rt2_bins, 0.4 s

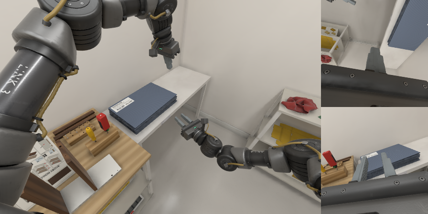R 637 23 253, 69 73 0, 73 -69 0, 32. L 718 103 498, 30 -17 -94, 50 87 0, 0. Base. Head 12 42. Camera 133 16 773, 73 16 -67, 21 -98 0

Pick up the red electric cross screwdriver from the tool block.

0 128 127 128 128 128 128 181 128 128 128 128 128 128 255 183 132 162 128 128
